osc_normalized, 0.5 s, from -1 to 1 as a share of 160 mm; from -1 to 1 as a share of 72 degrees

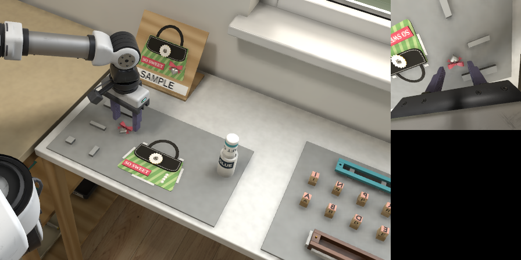R 632 235 27, 1 0 -100, -27 96 0, 54. Camera 196 -434 875, 49 47 -74, 76 -65 9

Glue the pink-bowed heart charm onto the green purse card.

[-0.001, 0.005, -0.071, 0.000, 0.000, 0.000, 0.41]
